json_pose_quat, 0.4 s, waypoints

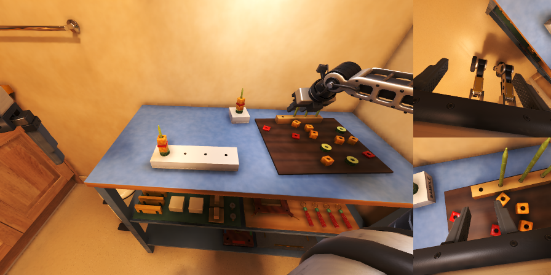R 448 -590 936, 54 -25 -80, -42 -91 0, 41. L 397 169 1054, 0 0 -100, 0 -100 0, 110. Camera 116 -37 1257, 68 -34 -65, -44 -90 0
{"right": {"position": [0.448, -0.590, 0.936], "rotation": [0.068, 0.926, -0.205, 0.308], "gripper": 0.041}, "left": {"position": [0.397, 0.169, 1.054], "rotation": [0.000, 1.000, 0.000, 0.000], "gripper": 0.110}}

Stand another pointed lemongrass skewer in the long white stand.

{"right": {"position": [0.457, -0.647, 0.920], "rotation": [0.070, 0.924, -0.205, 0.317]}}
